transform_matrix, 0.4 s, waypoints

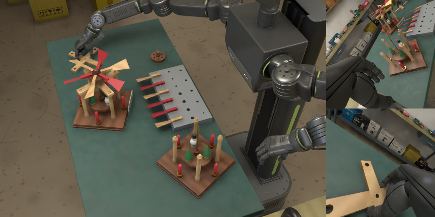R 647 -487 12, 1 17 -99, 100 -7 0, 26, tips 13 11 105, 13 64 105, 5 36 62, -8 34 55, -18 32 50. L 235 421 263, 0 0 -100, -82 58 0, 36, tips 12 -15 104, 18 -63 105, 3 -64 105, -10 -64 102, -23 -66 92. Base. Camera 739 935 1233, -21 -62 -75, -94 33 -1
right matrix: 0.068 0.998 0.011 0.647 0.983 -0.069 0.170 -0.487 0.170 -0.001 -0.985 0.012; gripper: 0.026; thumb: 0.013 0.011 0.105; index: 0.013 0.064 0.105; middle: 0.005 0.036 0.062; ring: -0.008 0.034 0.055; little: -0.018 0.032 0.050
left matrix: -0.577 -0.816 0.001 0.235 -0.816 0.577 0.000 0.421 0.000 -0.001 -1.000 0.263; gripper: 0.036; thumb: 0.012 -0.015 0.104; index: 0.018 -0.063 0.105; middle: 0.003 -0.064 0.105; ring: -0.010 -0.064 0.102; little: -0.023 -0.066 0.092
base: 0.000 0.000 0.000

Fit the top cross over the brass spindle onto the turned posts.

right matrix: 0.068 0.998 0.012 0.647 0.983 -0.069 0.170 -0.487 0.171 0.000 -0.985 0.029; gripper: 0.009; thumb: 0.014 0.026 0.102; index: 0.014 0.051 0.103; middle: 0.005 0.036 0.057; ring: -0.008 0.034 0.052; little: -0.017 0.032 0.047
left matrix: -0.578 -0.816 0.001 0.235 -0.816 0.578 -0.001 0.421 0.001 -0.001 -1.000 0.263; ring: -0.010 -0.065 0.102
